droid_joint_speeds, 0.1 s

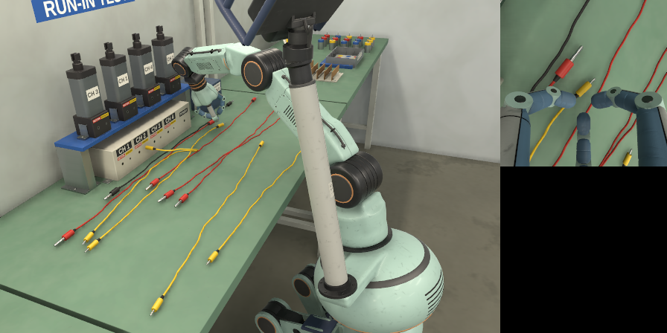R joints 4 31 57 -25 80 159, 612 -147 43, -4 -43 -90, -92 -34 21, 23, tips 0 -19 133, 16 10 132, -17 10 132. Torso joints 30. Base. Camera -434 888 631, 57 -67 -48, -77 -64 -3

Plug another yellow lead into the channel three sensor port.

[0.02, -0.03, 0.20, 0.00, -0.20, -0.11, 0.84, 0.000, 0.000, 0.000, 0.000, 0.000, 0.000, 0.000, 0.000, 0.000, 0.000, 0.000, 0.000, 0.00]
